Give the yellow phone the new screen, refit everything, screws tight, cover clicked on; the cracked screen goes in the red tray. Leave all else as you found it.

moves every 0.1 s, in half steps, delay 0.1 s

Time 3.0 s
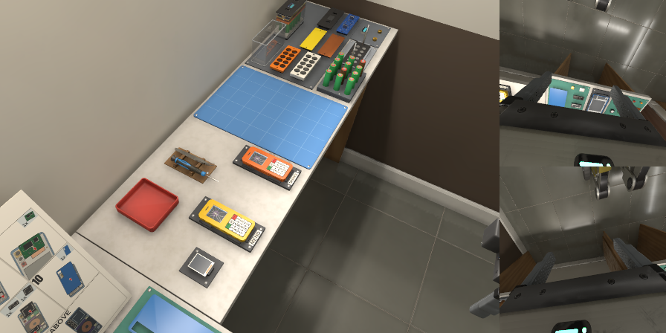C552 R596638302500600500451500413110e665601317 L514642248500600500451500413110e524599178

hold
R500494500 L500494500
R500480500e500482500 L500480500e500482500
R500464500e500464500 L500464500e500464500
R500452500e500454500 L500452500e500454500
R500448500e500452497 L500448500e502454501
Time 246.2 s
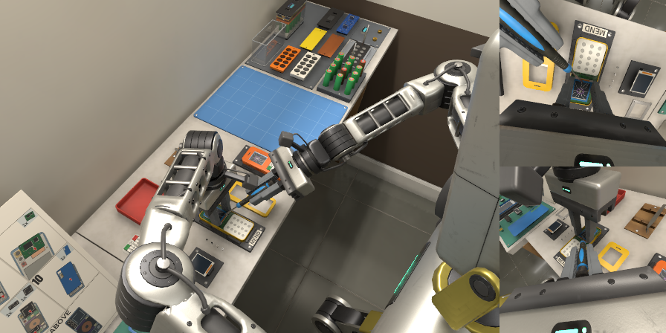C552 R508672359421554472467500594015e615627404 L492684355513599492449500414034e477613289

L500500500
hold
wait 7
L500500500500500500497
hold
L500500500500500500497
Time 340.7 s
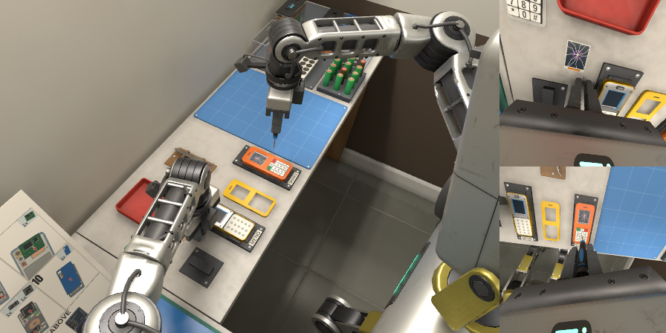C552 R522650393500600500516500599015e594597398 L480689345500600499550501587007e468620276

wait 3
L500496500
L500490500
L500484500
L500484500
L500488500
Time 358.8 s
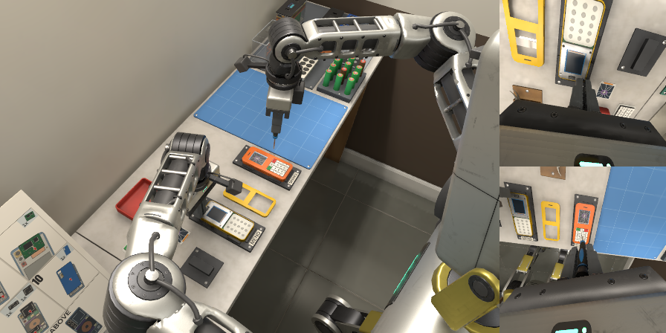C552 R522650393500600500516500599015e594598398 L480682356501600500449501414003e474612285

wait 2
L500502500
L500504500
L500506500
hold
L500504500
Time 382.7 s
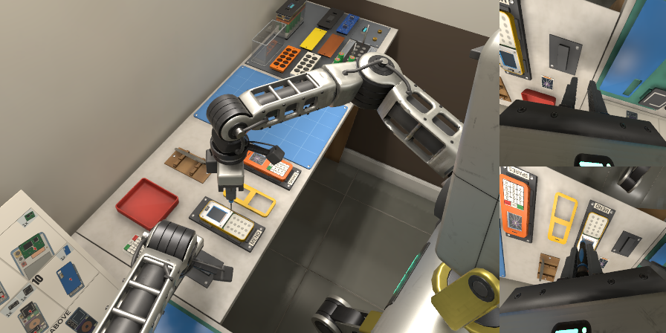C552 R497664358500600500515500401015e563612387 L472677317490598518453511413020e465605239

R500500500500496500500
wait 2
R500502500
R500506500
R500508500
R500508500500508500500
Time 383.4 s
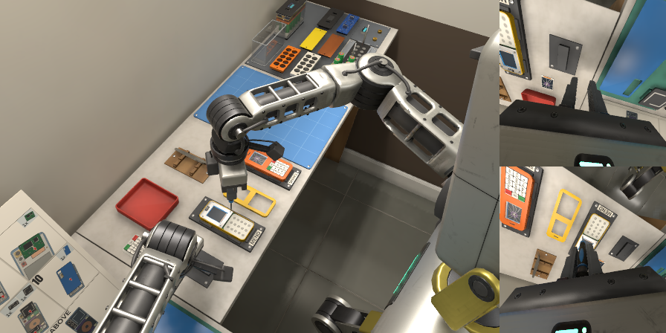C552 R497665358500600500517500401015e563613387 L472677317490598518453511413020e465605239

R500506500500548500500
R500506500500594500500
R499506502500618500500
R499506502500622500500e500488497
R499506502500624500500
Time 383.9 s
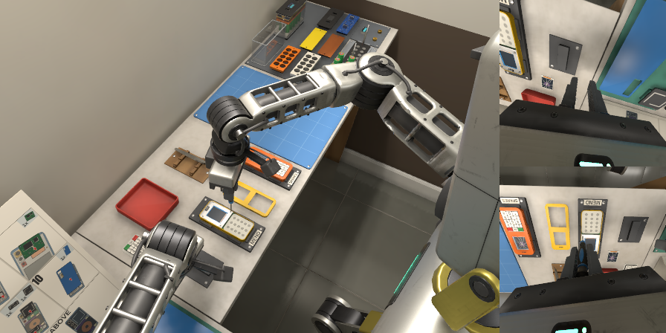C552 R497665358500600499452499412015e563611387 L472677317490598518453511413020e465605239

R499506502501624498500
R499506502501624498500
R500506503501624498500
R500506503500624500500e504482498
R502506501500622500500
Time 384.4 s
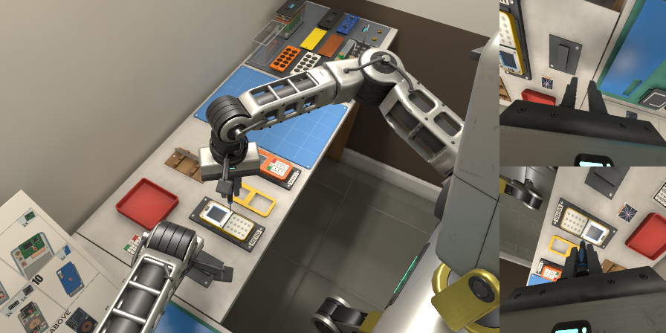C552 R497665358500600499400500506015e564608386 L472677317490598518453511413020e465605239

R502506501501622498500
R502506501501624498500
R500506503501624498500
R500506503501624498500
R500506503501624498500
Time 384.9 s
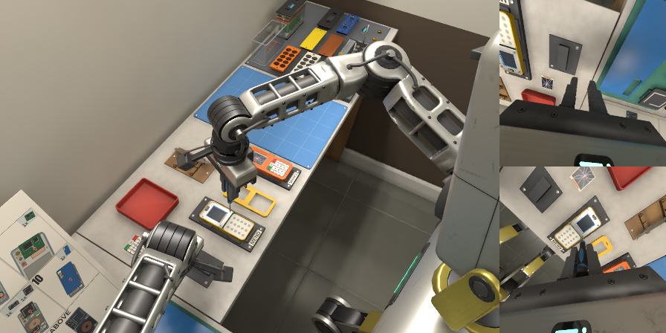C552 R497665358499600499461500592015e564604385 L472677317490598518453511413020e465605239

R502506501501624498500
R502506501501624498500e500476490
R502506501501622498500
R502506501501622498500
R502506501501624498500
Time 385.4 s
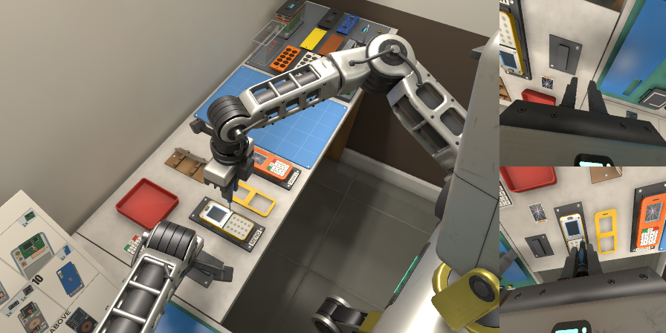C552 R497665358499600500566500575015e564599383 L472677317490598518453511413020e465605239

R502506501501624498500
R502506501500624500500
R502506501500624500500
R503506500501622498500
R501506498500622497500e495476481
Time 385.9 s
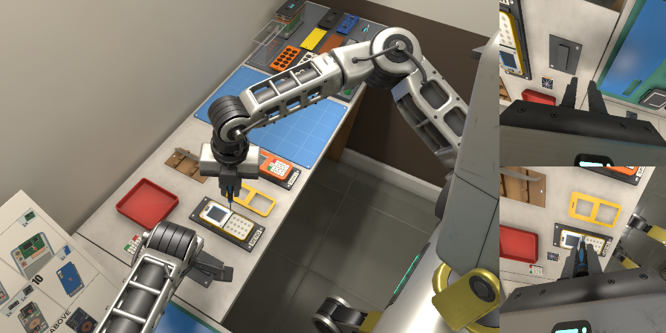C552 R497665358499600500596501472015e564594380 L472677317490598518453511413020e465605239

R503506500498616499500
R501506498500574500500
R501506498501528498500
hold
hold
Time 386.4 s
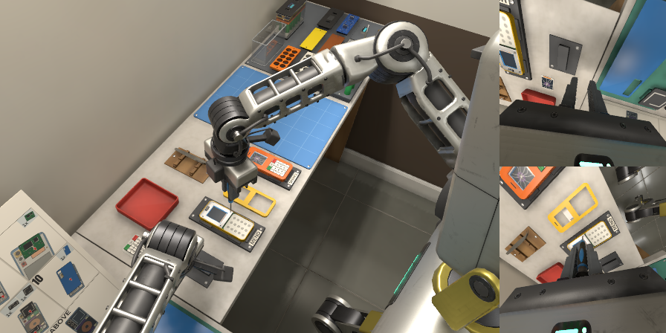C552 R497665358500600501559501419015e564590378 L472677317490598518453511413020e465605239

R502500501
R502494501498492499500
R500494500498452499500
R498496499500406500500
R500500500500384500500
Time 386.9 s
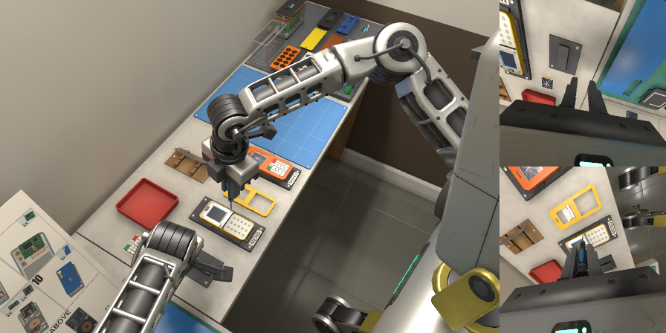C552 R497664358500600500583500444015e564592379 L472677317490598518453511413020e465605239

R500500500500378500500
R500500500500378500500
R499500502500378500500
R499500502500378500500
R500502500500378500500e501516508
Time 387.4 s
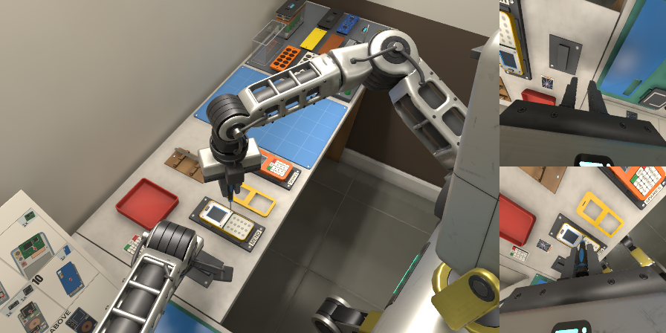C552 R497664358500600500586500551015e564599383 L472677317490598518453511413020e465605239

R500500500499378502500
R500500500500378500500
R500500500500380500500
R498500499500378500500
R500500497500378500500
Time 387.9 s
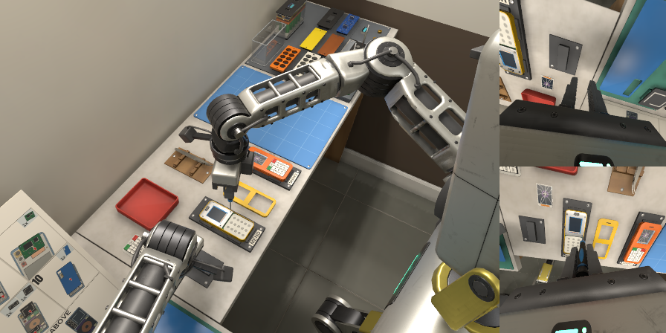C552 R497664358500600500492500600015e564604385 L472677317490598518453511413020e465605239

R501502498500378500500e499514504
R500500500500378500500
R500500500500378500500
R500500500500378500500
R500500500500378500500
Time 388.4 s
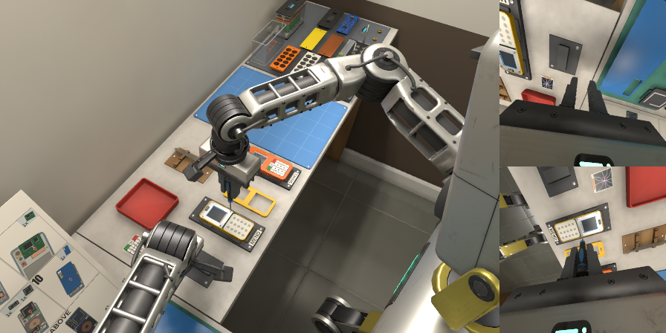C552 R497664358500600500407500536015e564608386 L472677317490598518453511413020e465605239

R501500498500378500500e499508502
R501500498500378500500
R500500500500378500500
R502500501500378500500
R502500501500378500500
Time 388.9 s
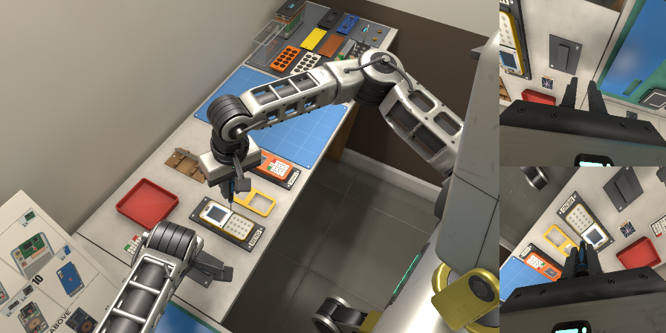C552 R497664358500600500427500432015e563611387 L472677317490598518453511413020e465605239

R500500500501378498500
R500500500501378498500
R500500500500386500500e500502500
R500500500500428500500
R500500500500474500500
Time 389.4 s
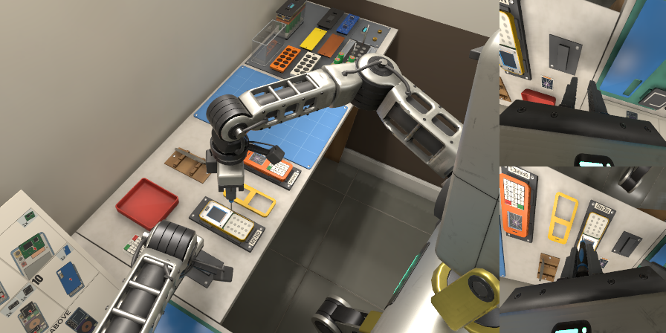C552 R497664358500600500517500401015e563612387 L472677317490598518453511413020e465605239

R500500500500496500500
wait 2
R500502500
R499506502
R499508502
R498508499500508500500
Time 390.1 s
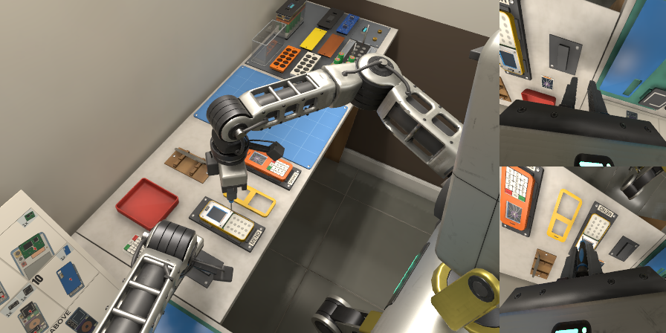C552 R497665358500600500517500401015e563613387 L472677317490598518453511413020e465605239

R498506499500550500500
R498506499500594500500
R500506500500616500500
R500506500500622500500
R500506500499624502500
